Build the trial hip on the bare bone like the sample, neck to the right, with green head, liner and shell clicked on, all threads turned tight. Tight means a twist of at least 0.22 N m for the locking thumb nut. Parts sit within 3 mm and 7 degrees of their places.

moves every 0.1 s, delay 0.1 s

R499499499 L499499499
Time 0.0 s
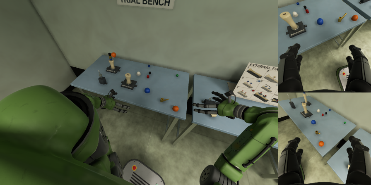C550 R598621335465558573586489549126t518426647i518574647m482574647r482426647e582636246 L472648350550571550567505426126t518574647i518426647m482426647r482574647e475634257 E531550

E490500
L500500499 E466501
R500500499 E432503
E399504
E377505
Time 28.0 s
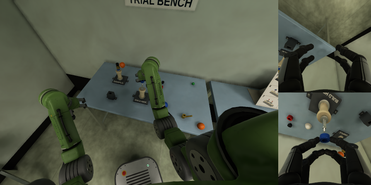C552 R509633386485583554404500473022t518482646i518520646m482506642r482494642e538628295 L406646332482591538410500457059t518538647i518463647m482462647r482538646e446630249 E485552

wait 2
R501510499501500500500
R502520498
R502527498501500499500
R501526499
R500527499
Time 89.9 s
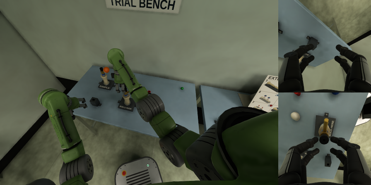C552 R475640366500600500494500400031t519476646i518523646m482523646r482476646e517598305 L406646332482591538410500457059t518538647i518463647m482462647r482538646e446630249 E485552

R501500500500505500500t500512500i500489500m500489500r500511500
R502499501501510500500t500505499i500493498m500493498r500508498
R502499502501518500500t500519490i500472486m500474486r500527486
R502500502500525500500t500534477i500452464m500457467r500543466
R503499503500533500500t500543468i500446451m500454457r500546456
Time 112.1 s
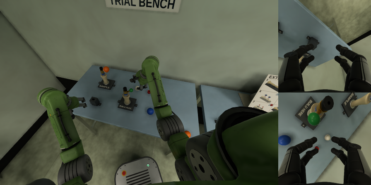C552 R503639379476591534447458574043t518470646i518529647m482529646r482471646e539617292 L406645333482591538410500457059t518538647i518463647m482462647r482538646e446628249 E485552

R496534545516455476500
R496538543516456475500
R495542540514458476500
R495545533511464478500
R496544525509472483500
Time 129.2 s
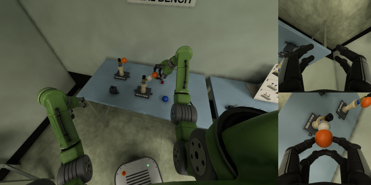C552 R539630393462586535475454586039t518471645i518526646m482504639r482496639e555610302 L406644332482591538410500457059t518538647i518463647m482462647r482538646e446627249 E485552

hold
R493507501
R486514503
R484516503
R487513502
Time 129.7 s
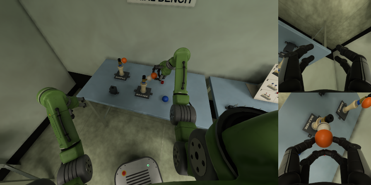C552 R536633394462586535476454586039t518471645i518526646m482504639r482496639e554611302 L406644332482591538410500457059t518538647i518463647m482462647r482538646e446627249 E485552

R488511502
R488511502
R489510501
R489511501
R488514502
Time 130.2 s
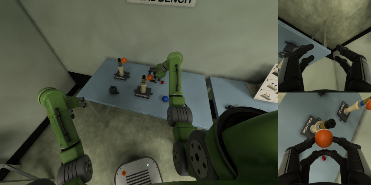C552 R530639396462586535475454585039t518471645i518526646m482504639r482496639e552614302 L406644332482591538410500457059t518538647i518463647m482462647r482538646e446627249 E485552

R486517503
R486516503t501547473i500437450m500461465r500539465
R488515502499500499500
R491512502t501546474i500437452
R495507501
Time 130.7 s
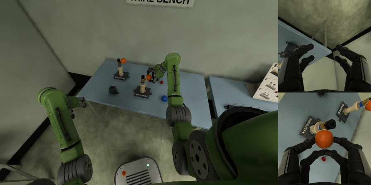C551 R527640398461585536476453585040t518472644i518528644m482504639r482496639e549615304 L405643333482590539410500457059t518538647i518463647m482462647r482538646e444627251 E485552

R498504499499501499500
R500501499499502499500
R500500499
hold
hold
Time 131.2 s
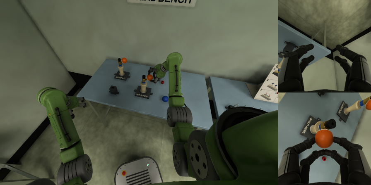C552 R530639396462585536476454586039t518472644i518527645m482504639r482496639e551614302 L406644333482591538410500457059t518538647i518463647m482462647r482538646e445627249 E485552

R498501498500502500500
R498501497500504500500
hold
hold
hold
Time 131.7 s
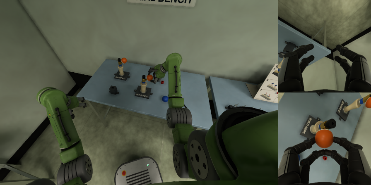C552 R529639395463585537479454586039t518472644i518527645m482504639r482496639e551615301 L406644333482591538410500457059t518538647i518463647m482462647r482538646e445627249 E485552

R499500499t500526491i500461483m500477485r500523485
R501498498t500501500i500499500m500499500r500501500
R507490495t500499500i500501500m500500501r500500501
R514478490t500499500i500501500m500501500r500499500
R523463479t500498499i500501499m500501499r500499499
R528457470t500494501i500505501m500509502r500491502
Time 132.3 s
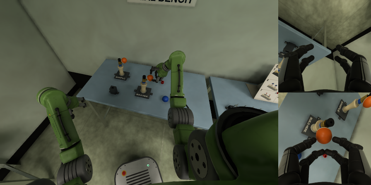C552 R534633392464585537479454586041t518471644i518528645m482507641r482493641e553613299 L406644332482591538410500457059t518538647i518463647m482462647r482538646e446627248 E485552

R528464469t500488502i500512501m500524505r500476505
R523477475t500483502i500517501m500533505r500468505
R513489485t500480502i500519501m500533504r500467504
Rt500486501m500524501r500477501
Rt500494500i500506500r500486500
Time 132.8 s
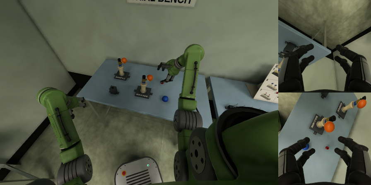C552 R544620382464585537479454586082t518449647i518547647m482541647r482459647e556608294 L406644333482591538410500457059t518538647i518463647m482462647r482538646e445627249 E485552

R500500500t500501500
Rt500503500r500497500
hold
Rm500501500
Rt500501500
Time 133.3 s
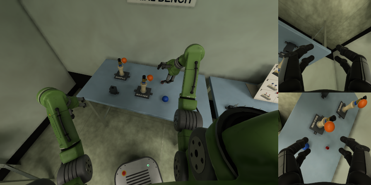C552 R544620381464586537479454586086t518449647i518550647m482550646r482450646e557607294 L406644332482591538410500457059t518538647i518463647m482462647r482538646e446627249 E485552

hold
hold
hold
R500499498
hold
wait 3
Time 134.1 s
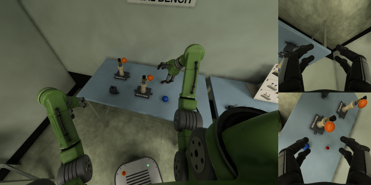C552 R544620381464586537479454586085t518449647i518550647m482550646r482450646e557607293 L406644332482591538410500457059t518538647i518463647m482462647r482538646e446627249 E485552

hold
hold
hold
hold
hold
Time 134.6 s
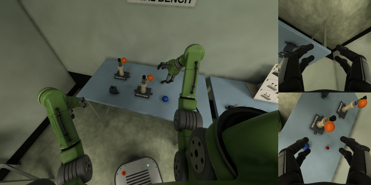C552 R544620381464586537479454586085t518449647i518550647m482550646r482450646e557607293 L406644332482591538410500457059t518538647i518463647m482462647r482538646e446627249 E485552

done
